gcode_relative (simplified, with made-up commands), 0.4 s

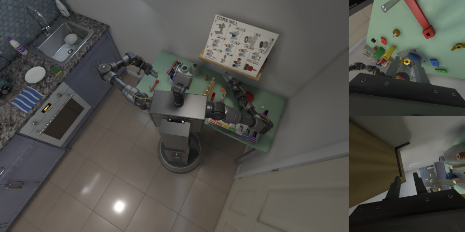R 474 -315 235, 70 67 25, 9 26 -96, 34. L 459 277 136, -7 -69 -72, 93 21 -30, 39. Base. Camera -454 -101 1489, 37 10 -92, 16 -99 -5

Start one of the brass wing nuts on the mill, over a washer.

T2 G91 G1 X37.8 Y-35.2 Z25.3 A-16.8 B-0.4 C-0.1 S28.9
